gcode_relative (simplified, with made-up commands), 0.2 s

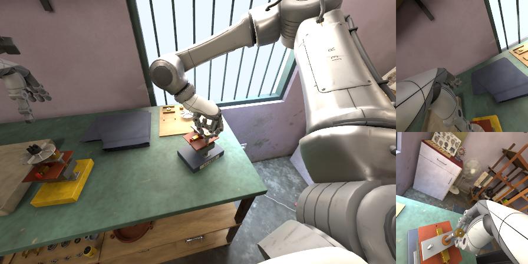R 468 -249 155, -2 -1 -100, -63 -78 2, 18, tips 16 33 134, 26 67 136, 6 67 136, -11 47 60. L 658 190 275, 0 0 -100, -100 0 0, 104, tips 9 10 133, 25 -112 135, 6 -113 135, -11 -113 131. Base. Head -27 41. Camera 131 -39 496, 67 -35 -65, -46 -89 0

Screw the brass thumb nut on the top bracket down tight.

T1 G91 G1 X-1.1 Y0.7 Z0.0 A0.0 B-0.3 C19.9 S23.4
T1 M100 (thumb) -1.1 -2.4 0.2
T1 M100 (index) 0.0 4.0 0.7
T1 M100 (middle) -0.1 3.6 0.9
